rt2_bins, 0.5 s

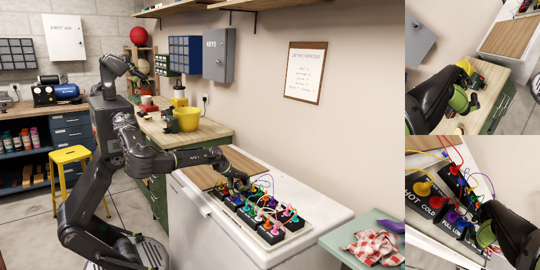R 397 -560 78, 1 -36 -93, 100 4 0, 3, tips 18 34 107, 18 60 108, 6 43 74, -10 40 66, -22 39 59. L 294 396 373, 0 2 -100, -87 49 1, 11, tips 18 -28 106, 17 -66 108, 6 -43 74, -10 -40 66, -21 -39 59. Base. Camera -190 -1291 686, 46 82 -34, 87 -49 0

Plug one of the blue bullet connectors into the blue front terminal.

0 128 129 126 128 128 128 255 128 128 128 128 124 128 128 128 128 128 128 128 128 128 128 128 128 128 128 128 128 224 128 128 128 128 128 128 128 128 128 128 128 128 128 128 128 128 128 128
